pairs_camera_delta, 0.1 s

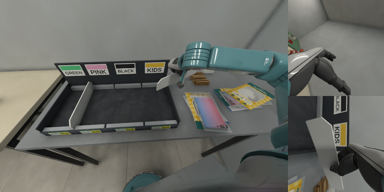R 186 -118 508, 51 26 82, -58 -61 55, 0, tips 15 36 124, 21 52 125, 4 51 126. L -320 -79 -197, 18 -87 46, 96 25 10, 96, tips 15 12 123, 21 -106 124, 4 -106 125. Base. Head -20 48. Camera 461, 0 -67 -74

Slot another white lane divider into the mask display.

R: position x=-55 y=+20 z=-19 rotation rx=-0.2 ry=-5.1 rz=-5.7 grip=+1 thumb thumb_x=+1 thumb_y=+15 thumb_z=-5 index index_x=-1 index_y=-9 index_z=-4 middle middle_x=+0 middle_y=-6 middle_z=-3 | L: position x=+0 y=+0 z=+0 | base forward=+0 left=+0 turn_left=+0.0 | head pan=+0.1 tilt=+0.1
